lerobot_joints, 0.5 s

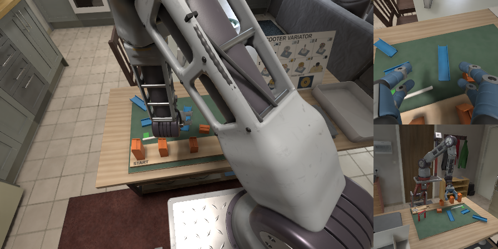R joints -35 48 137 45 -47 95, 625 158 153, 68 -16 -72, -23 -97 0, 88, tips 18 -52 146, 18 51 146, -18 52 146, -18 -52 147. Torso joints 575. Base. Head -8 55. Camera 170 180 736, 57 -8 -82, -14 -99 0
{"j1.pos": -34.8, "j2.pos": 47.7, "j3.pos": 137.2, "j4.pos": 44.7, "j5.pos": -47.5, "j6.pos": 94.8, "grip.pos": 70, "thumb_x.pos": 18.1, "thumb_y.pos": -52.3, "thumb_z.pos": 146.5, "index_x.pos": 18.4, "index_y.pos": 51.4, "index_z.pos": 146.1, "middle_x.pos": -18.4, "middle_y.pos": 51.7, "middle_z.pos": 146.4, "ring_x.pos": -18.4, "ring_y.pos": -52.2, "ring_z.pos": 146.5, "t1.pos": 575.0, "forward.pos": 0.0, "left.pos": 0.0, "turn_left.pos": 0.0, "pan.pos": -8.1, "tilt.pos": 55.1}

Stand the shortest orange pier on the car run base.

{"j1.pos": -18.5, "j2.pos": 54.9, "j3.pos": 143.2, "j4.pos": 26.4, "j5.pos": -58.3, "j6.pos": 101.5, "grip.pos": 70, "thumb_x.pos": 18.1, "thumb_y.pos": -52.5, "thumb_z.pos": 146.5, "index_x.pos": 18.4, "index_y.pos": 51.2, "index_z.pos": 146.1, "middle_x.pos": -18.4, "middle_y.pos": 51.5, "middle_z.pos": 146.3, "ring_x.pos": -18.4, "ring_y.pos": -52.5, "ring_z.pos": 146.5, "t1.pos": 575.0, "forward.pos": 0.0, "left.pos": 0.0, "turn_left.pos": 0.0, "pan.pos": -8.1, "tilt.pos": 55.1}
